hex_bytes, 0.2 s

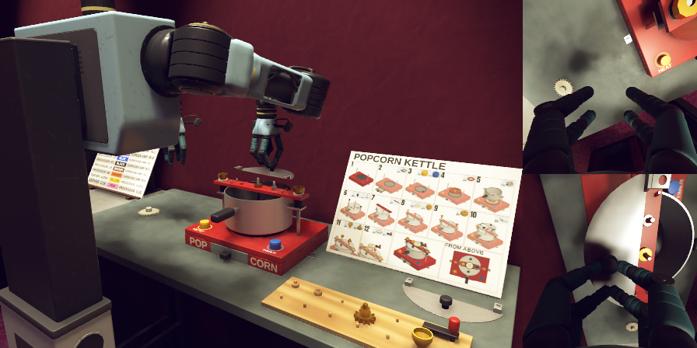R 13 251 1127, -1 100 -2, -63 -2 -78, 15, tips 19 -16 130, 19 15 130, -19 5 127, -19 -5 127. L -276 249 1180, -1 100 0, 42 1 -91, 41, tips 18 28 131, 19 -29 131, -19 -28 131, -19 28 131. Base. Camera 1301, 0 25 97, 100 1 0

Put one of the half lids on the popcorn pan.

7EB7F88D07F98067B9FF1800800800800800800800800800800800800800800800800800800A35800800800800800800800800800800800800800800800
